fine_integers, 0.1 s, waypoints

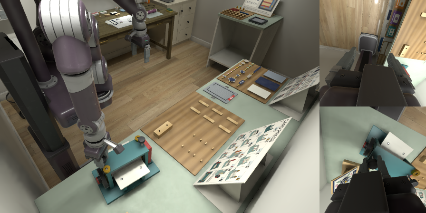R -58 -363 1022, -1 1 -100, 85 53 0, 28. L 410 -39 1148, 0 0 -100, 0 -100 0, 94. Base. Camera -198 -769 1679, 53 49 -69, 71 -70 5
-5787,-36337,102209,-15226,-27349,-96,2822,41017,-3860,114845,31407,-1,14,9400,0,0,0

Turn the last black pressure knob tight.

-5645,-37119,102439,-21448,-22940,247,0,41156,-4013,114842,31427,0,-8,9400,12,-7,0
